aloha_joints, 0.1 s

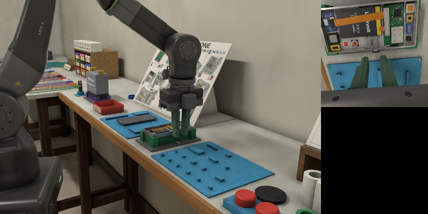R joints -8 31 94 2 55 -106, 509 7 41, -1 3 -100, 92 39 0, 18. Torso joints 345. Camera 340 -779 333, 14 95 -27, 99 -14 0
[-0.146, 0.547, 1.638, 0.036, 0.962, -1.845, 0.16, 0.345]

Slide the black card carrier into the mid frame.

[-0.134, 0.550, 1.627, 0.061, 0.980, -1.871, 0.16, 0.345]
